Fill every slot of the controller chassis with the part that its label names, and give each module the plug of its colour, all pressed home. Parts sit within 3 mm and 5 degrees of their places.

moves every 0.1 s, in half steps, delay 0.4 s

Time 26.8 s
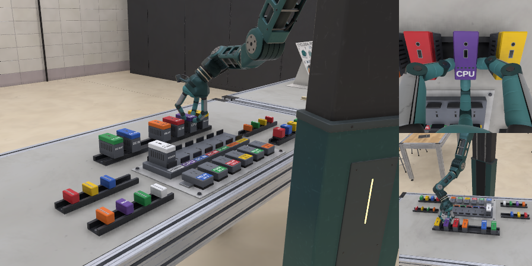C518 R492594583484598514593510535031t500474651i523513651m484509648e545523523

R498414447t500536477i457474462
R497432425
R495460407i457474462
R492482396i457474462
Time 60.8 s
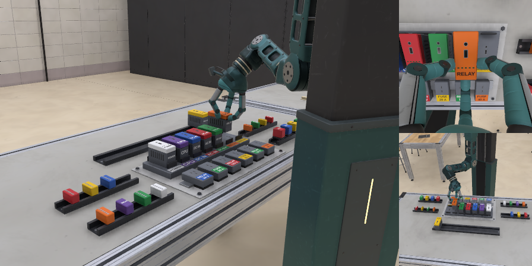C518 R522585549483597515593511535031t500475651i523513651m484510648e564536483

Ri458473463
R498500500498500498500i458473463
R498502500497502496500i458473463m534481473
R500512500i458473463m534481473
R500520500i458472463m534481473
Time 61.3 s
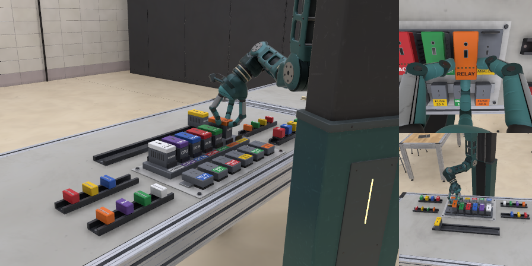C518 R522587549484598515593510535031t500475651i523513651m484510648e564536483

R500520502i458472462m534481473
R500516502498500498500t501535477i458472462m534482473
Ri458472462m533482473
Rt501535478i458472462m533482474
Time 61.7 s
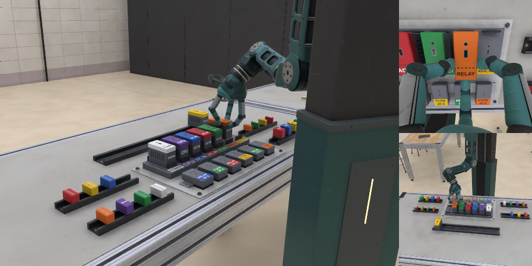C518 R522589549486598513594509534031t500475651i523513651m484509649e564536483

Rt501535478i458472462m533482474
Rt501535478i458472462m533482474
R500510500t501535478i458472462m533482474
R498516502498500496500t501535478i458472462m533482474
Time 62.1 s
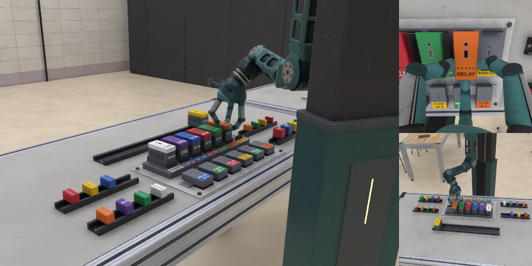C518 R522591549486598513594509534031t500475650i523513651m484509648e564536484

R498522502497500494500t501535478i458472462m533482474
R496526503i458472462m533482475
R496530503t500534479i457475465m535480469
hold
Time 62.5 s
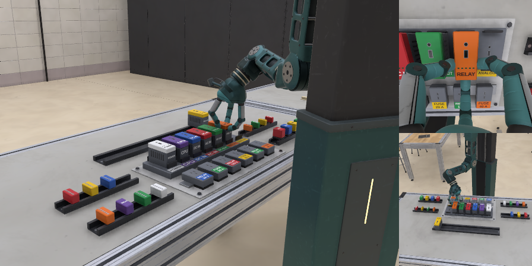C518 R522591549486598513594509534031t500475650i523513651m484509648e564536484

R495524505
R495522505
hold
Rt500527486i465480477m528484480
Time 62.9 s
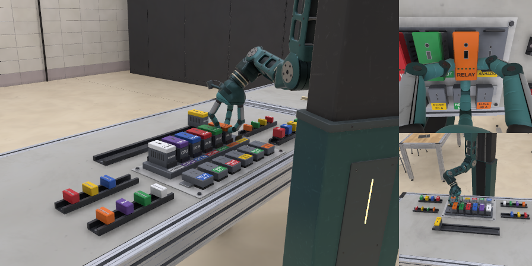C518 R522593549488598513594507534030t500475650i523513650m484509648e563536485

R496514503t500510496i486492495m510494495
R498506502t500499500i500500501m500500501
R498504502m499500500
R498502502i499500500
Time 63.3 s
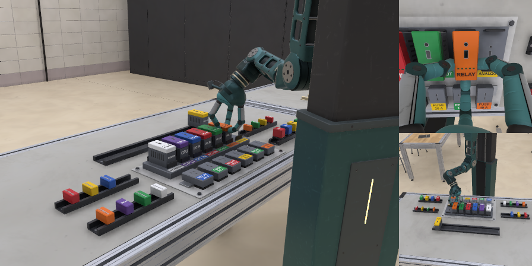C518 R522593549488598513594507534030t500475650i523513650m484509648e563536485

R498500500
R498498500
R498498500i498499499
R500496500m502499500
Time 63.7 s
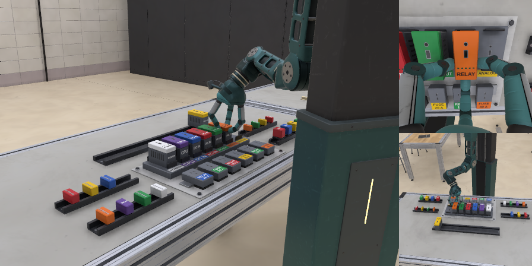C518 R522593549488599512594507534034t500473650i525515652m482510649e564536485

R500490500i497498498m502499499
R500484500t500499499i499500498m500500499
R498470504t500493500i504502499m491505501
R494460515502500502500t500490502i506503501m486508503
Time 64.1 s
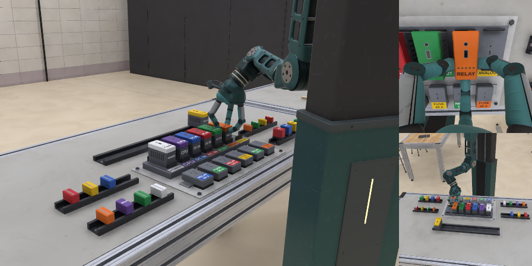C518 R522592549489599512594507534035t500473650i525515652m482510648e564536485

R482460546i506504501
R470470579502500504500t500497502i504502502m493504503
R460482600502498504500
R457492608503500506500t500502500i499500501m501500501
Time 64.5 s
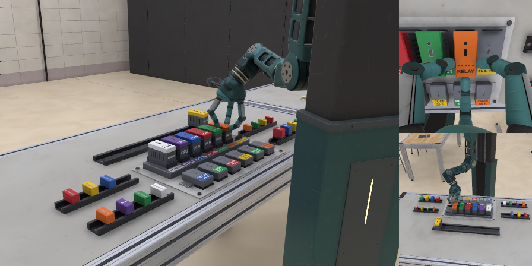C518 R522588549489599512594507534042t500468650i527516650m478513649e563536486

R457498610503500506500t500504499i496498499m504497499
R459502608503500506500t500513496i484491494m516491494
R459506606503500504500t500502499i497498499m503498499
R462514598505500505500t500498502i503502502m496502502
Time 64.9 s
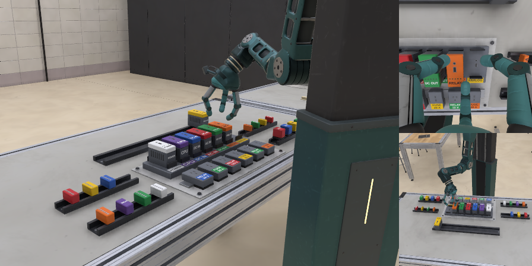C518 R515582566486598513593509535057t500463653i532518652m468518653e558533504

R471526573503500504500t500495502
R483532542t500498501
R494522517
hold
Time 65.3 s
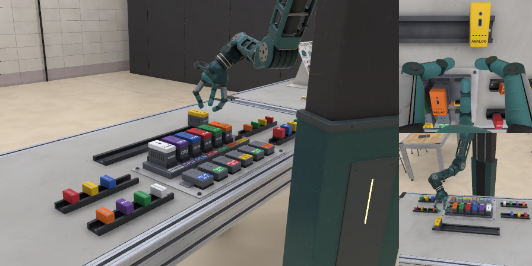C518 R506583588482597515593512535040t500470651i524514650m477513650e551523525

hold
hold
hold
hold
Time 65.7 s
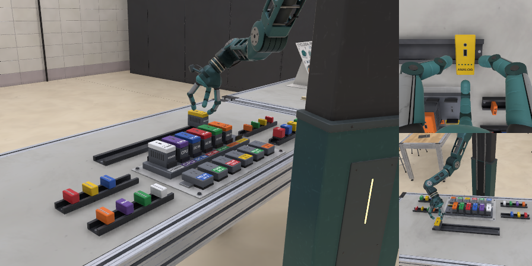C518 R503588597481597516593513535051t500466652i529517653m471517653e549518532

R500516498
R502530496502500502500t500502500i497498500m503498500
R500532496t500508500i492496500m508495500
R500526498t500512500i490494500m510494500
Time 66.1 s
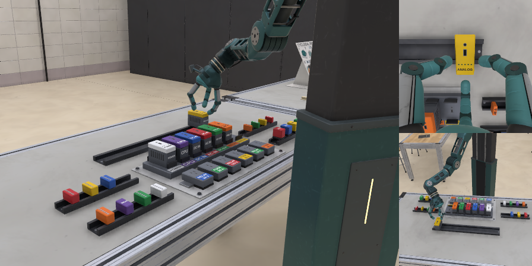C518 R503588597481597516593513535051t500466652i529517653m471517653e549518532

R500516500t500510497i487492495m513492495
R500510500t500523489i470483481m528484482
Rt500535478i457475463m539478466
R500504500t500537476i456474461m538478466
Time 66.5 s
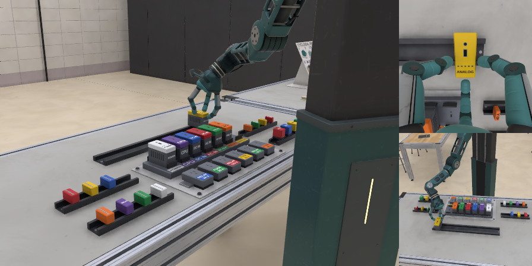C518 R503592596480596517593513535045t500469652i526515653m473515653e549517533

hold
Rm537479468
hold
Ri456474461
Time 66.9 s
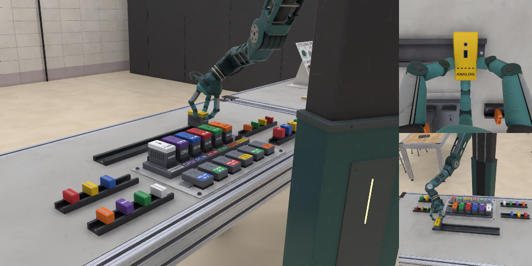C518 R503594596479596517593514535032t500474652i523513652m482510650e549516534

R500498500
R502480498
R507458493t500534479i458475464m535480471
R522446470t500529484i463477472m529484479
R541446444t500528485i464478474m527485481
R556460422t500531482i461476469m531482477
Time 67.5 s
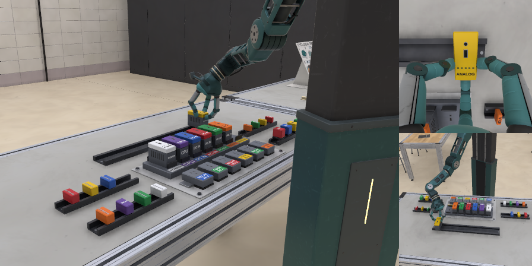C518 R503593596480596517593513535031t500474651i523513652m483510650e549517533

R565474413t500535478i458474463m535480471
R567488407500500500500t500536477i456473461m537479469
R567496407i456473461
R565506411i457473461
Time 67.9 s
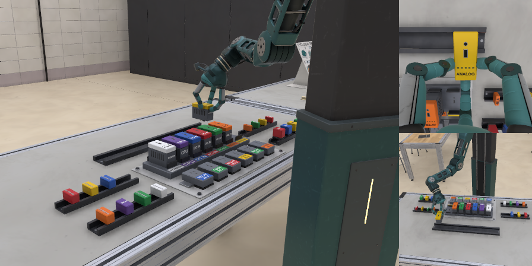C518 R509584589480596517593513535032t500474651i523513652m483510650e553524523

R560516419i457473461m536480470
R543526441500500500500i457473461m536480470
R524534467i457473461m536480470
R507524489i457473461m536480470
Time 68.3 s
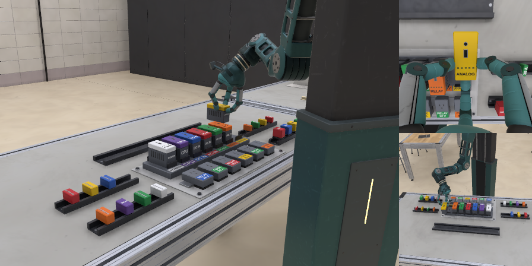C518 R525582567480596518593513535031t500474651i523513652m483510650e562534498

R502512498500500498500i457473460m536480470
Ri457472460m536480470
Ri457472460m536480470
Ri457472461
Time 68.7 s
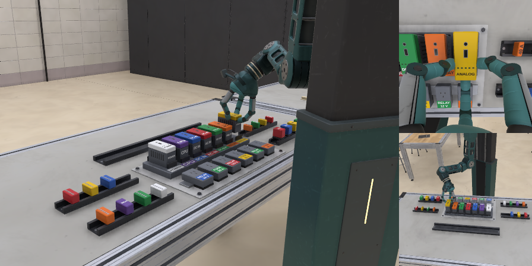C518 R531587559479596518593513535031t500474651i523513652m483510650e564536489

R500498500498500500500i457472461
R500502502496500498500i457472460m536480471
R500512504i457472460m536480471
R500520502i457472460m536480471
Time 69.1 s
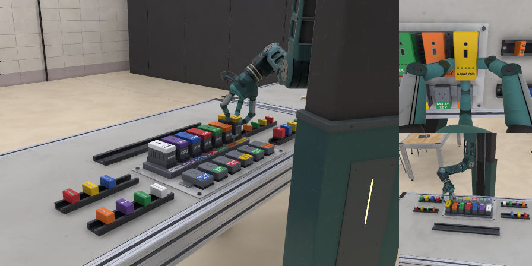C518 R531588559480596518593512535031t500474651i523513651m483510650e564536489

R498522500i457472460m536480471
R498516500498498498500i457472460m536480472
R500512500i457472460m535480472
Rt501536477i457472460m535481472
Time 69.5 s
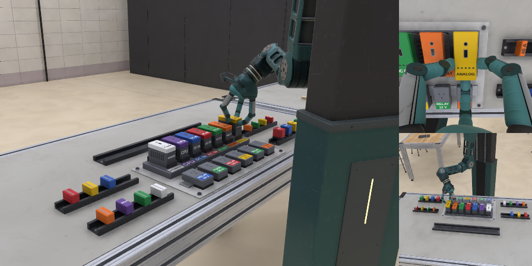C518 R531589560481597517593512535031t500474651i523513651m483510650e564535490

Rt501536477i457472460m535481472
Rt501536477i457472459m535481472
Ri457472460m535481473
R498516502497502496500t501536477i457472460m535481473
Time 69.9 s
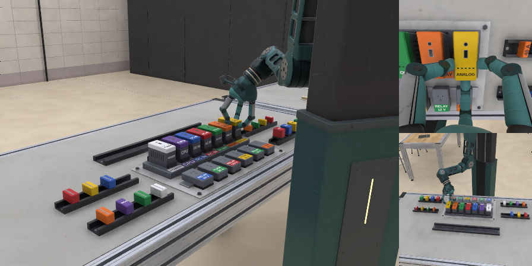C518 R531591559482597516593512536031t500474650i523513651m483510650e564535491

R496522503497502492500t501536477i457472460m535481473
R496526503497500492500i458472461m535481473
R496530503t500535479i456475463m538478466
R496528503
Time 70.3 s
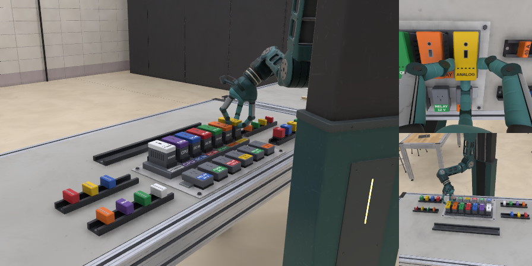C518 R531591559482597516593512536031t500474650i523513651m483510650e564535491

hold
hold
R498512504t500529484i463478473m531482475
R498506502t500512495i484491493m513492493
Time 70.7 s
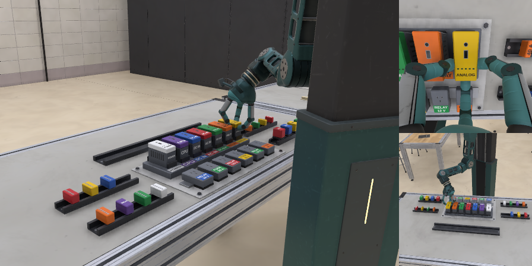C518 R531593559485598516593509535031t500474650i523513651m484509649e563535492

R498504502t500499500i500500501m500500501
R498500502t500499500m499501500
R500500500t500499500i500500499
R498500500i499500499
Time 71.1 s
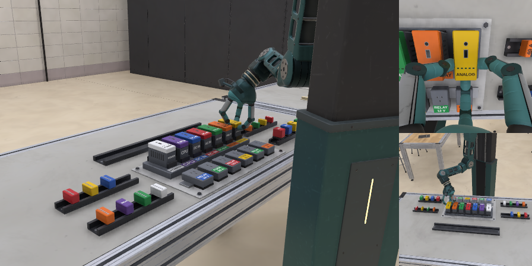C518 R531593559485598515593509535031t500474650i523513651m484509649e563535492

R498498500
R498496500
R500490498
R500484498t500498500i501500500m499501500
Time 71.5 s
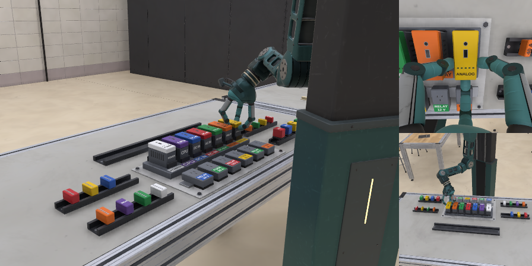C518 R531593559485598515593509535035t500472650i525514652m482511650e563535492

R500470498t500492501i506503500m489507501
R496456498t500489501i507504500m488507502
R484436498t500493501m490506502
R472422497t500499501i503502501m494503502
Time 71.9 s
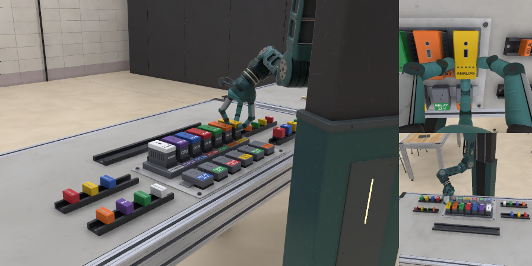C518 R531591559486598515593508535037t500471650i526515652m482511649e563535491

R462412495t500501501
R460410495
R460414495
R464422496
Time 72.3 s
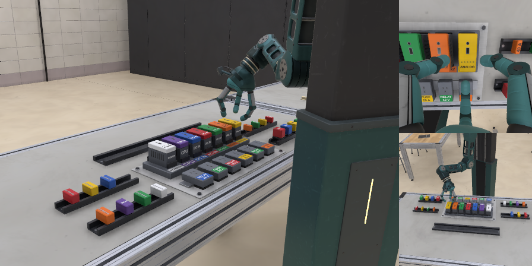C518 R528578559486598515593508535057t500462652i532519652m470518652e563535492

R474442495
R486460498
R494480499
hold
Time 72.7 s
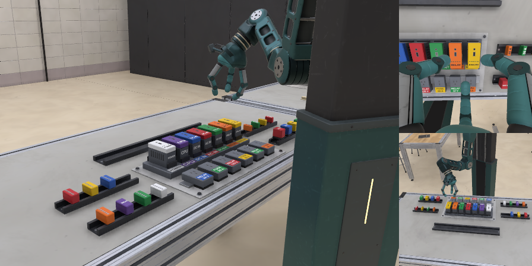C518 R520561557486598515593508535058t500463652i533519653m468518652e560534498

hold
hold
B496500499
B486500497
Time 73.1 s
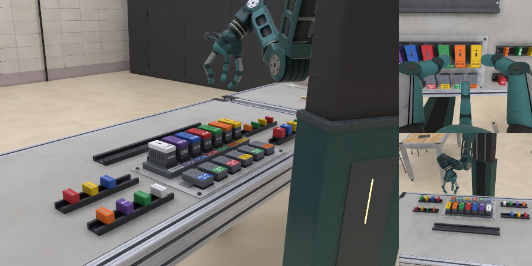C518 R518555557486598515593508535058t500463652i533519653m468518652e559534500

B472500494
B458500490
B447501487
B440501486
B437501487
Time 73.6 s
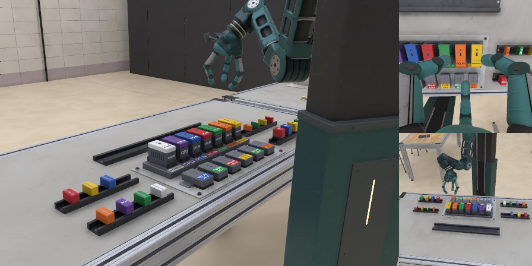C518 R518556556486598514593508535058t500463652i533519653m468518652e560534498

B438501488
B442501488
B451501491
B463501494
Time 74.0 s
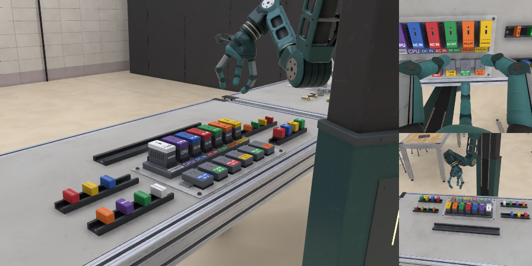C518 R528555537486598515594508532058t500463652i533519653m468518652e567534480

B477500497
hold
hold
hold
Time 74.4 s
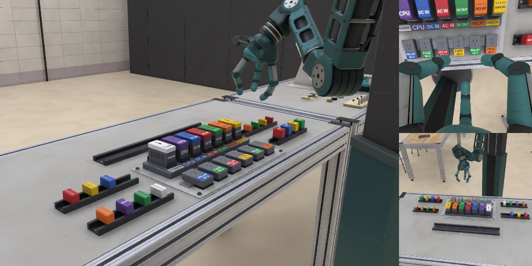C518 R539555516487598516595508529058t500463652i533519653m468518652e576534457

hold
hold
hold
hold
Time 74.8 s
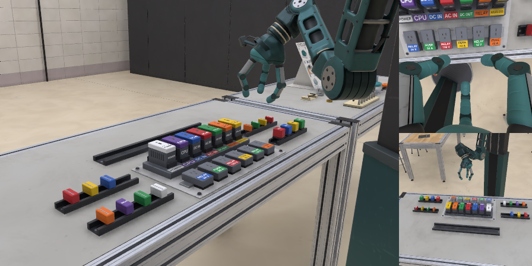C518 R541555510487598516596508528058t500463652i533519653m468518652e578534451

hold
hold
R500502502
R500510498e500512500
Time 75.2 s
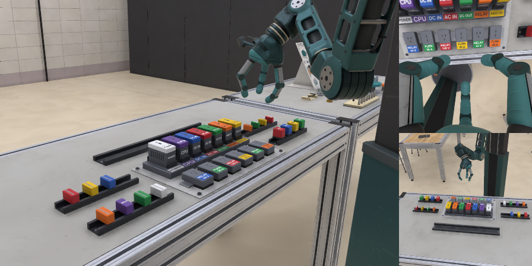C518 R541555511487598516595508529058t500463652i533519653m468518652e578534451

R500526498e500528500
R500542498e500540500
R500554502e500544496
R500554502e500544496
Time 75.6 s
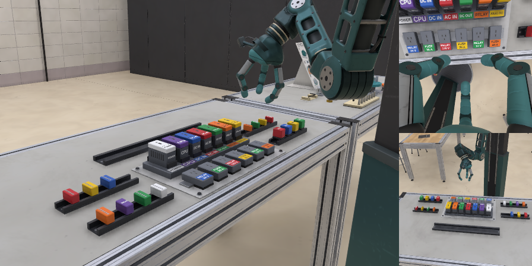C518 R541555511487598515595508529058t500463652i533519653m468518652e578534451

R500548500e500544498
R500542500e500544500
R500540500e500544502
R500542500e500544500
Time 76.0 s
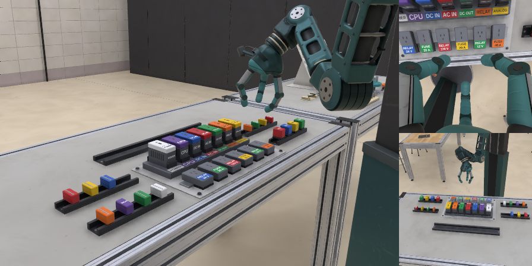C518 R541563511487598516595508529058t500463652i533519653m468518652e578541451

R500540500e500544502
R500528500e498540506
R500512500
hold
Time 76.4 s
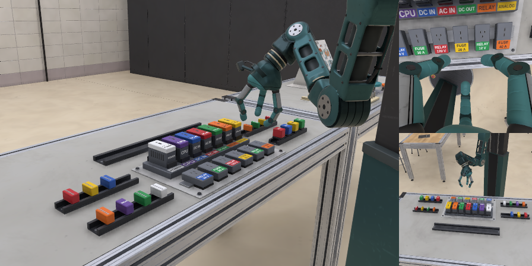C518 R541574511487598516595508529058t500463652i533519653m468518652e578552451

hold
hold
hold
R492506496t500503500i497498500m503498500
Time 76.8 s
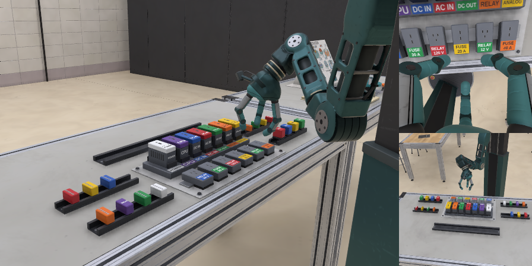C518 R541579511487598516595508529058t500463652i533519653m468518652e578557452

R481510489t500509500i492495500m508496500
R457510476t500512500i489494500m510494500
R434508465t500504499i494497498m506497498
R416508456500498500500t500517493i478487489m522487489
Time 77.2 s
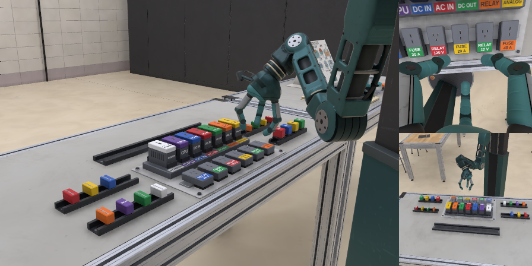C518 R541579511487598516595508529058t500463652i533519653m468518652e578557451

R406510449t500503500i497498500m502499500
R403512447500498502500t500511496i486492494m513493494
R405514447t500494504i508504505m492505505
R404514449500498502500t500495503
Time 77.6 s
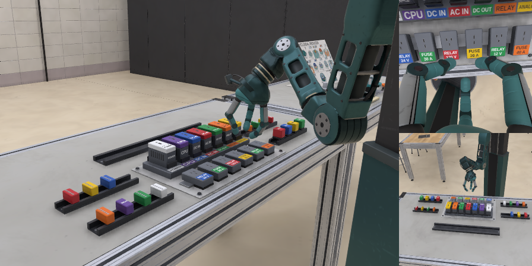C518 R530581505487598516595508529036t500473652i523513651m478513651e576558448

R404514449
R404514449498498502500
R404514449498496504500
R402512449
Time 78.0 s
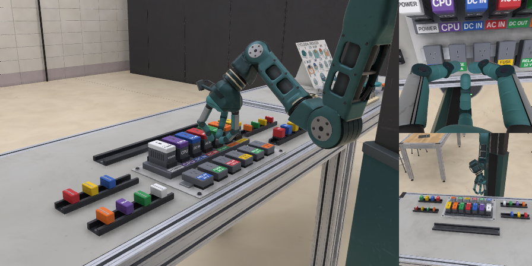C518 R510584494487598515595508530020t500480651i515509650m485509649e572558445

R404514449500498502500
R405514447500498502500
R404514449
R404514449500498502500
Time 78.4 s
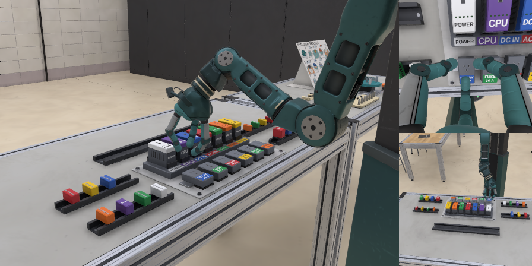C518 R490587484486598514594509532031t500476653i521512652m479512652e565557445

R404514449
R406514449498498502500
R406514449
R408516451500498502500
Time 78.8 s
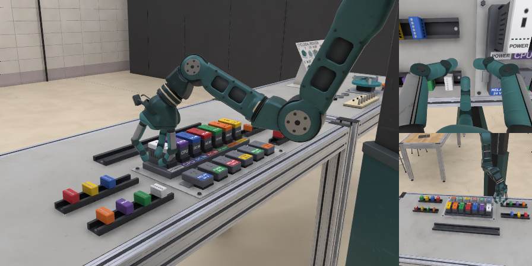C518 R470590473486598514594509533031t500476653i521512652m479512652e555554445

R412516454
R434516465
R457516478
R480512491
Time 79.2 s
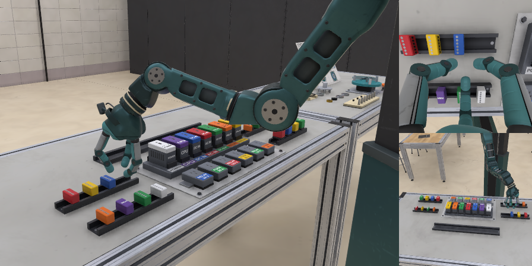C518 R448593461485598513594510534031t500476653i521512652m479512652e537546443

R494504498
hold
hold
R502514502500498502500
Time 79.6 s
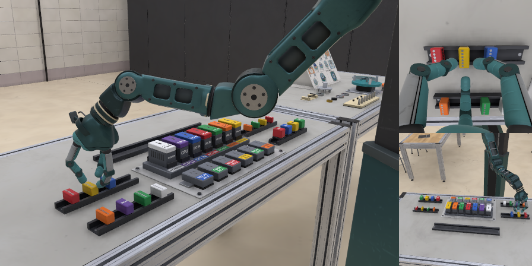C518 R438597455485598514593510534031t500476653i521512652m479512652e528540442

R502528502t500503500i498499500m502499500
R502534502t500506500i496498500m504498500
R500526502i496498500
R500516502t500506500i496497500m504498500
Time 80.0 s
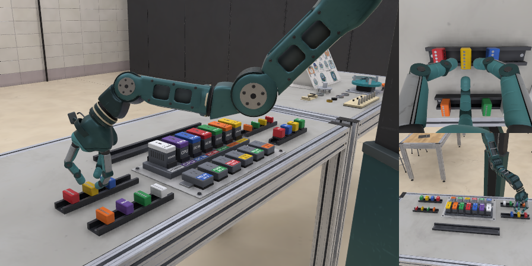C518 R438597455484598514593510534031t500476653i521512652m479512652e528540442

Rt500501500i499500500m504498500
Rm504498500
R502502500t500515493i482489490m516491491
Rt500529483i467481475m530483476
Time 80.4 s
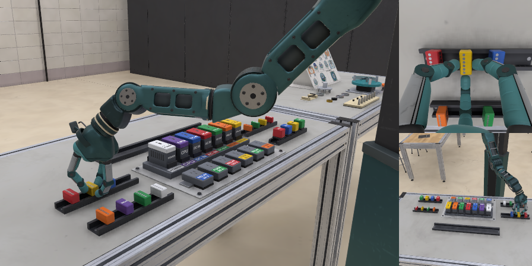C518 R438603456484598513593511535023t500481653i518510653m483510652e528540442

Rt500534477i461477466m534480468
Rt500528482i466480474m527485478
Rt500522487i473484481m519489486
R500496500
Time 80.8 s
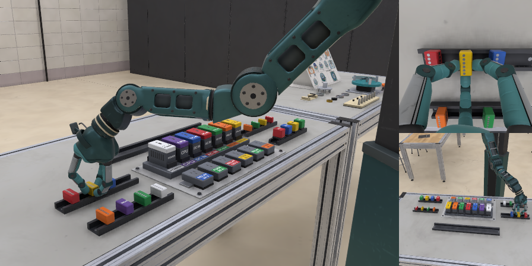C518 R438603456483598513593511535015t500483652i516509652m490506650e528540442

R500478500i472484481
R504454504
R515430519t500523487i471483480m520488486
R532418538
R549428559t500525485i470482478m522488484
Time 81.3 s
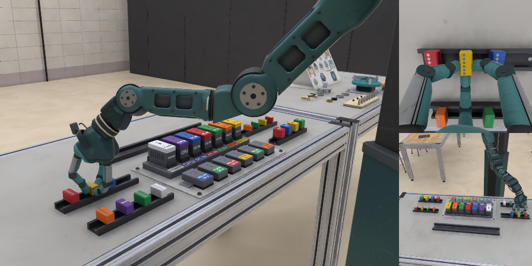C518 R438603456484598513593511535014t500484652i516509652m490506649e528540442

R562446575t500528483i467480474m525486480
R570468584t500530480i464478470m528484477
R572480588t500531479i463478468m529483475
R572490588i463478468
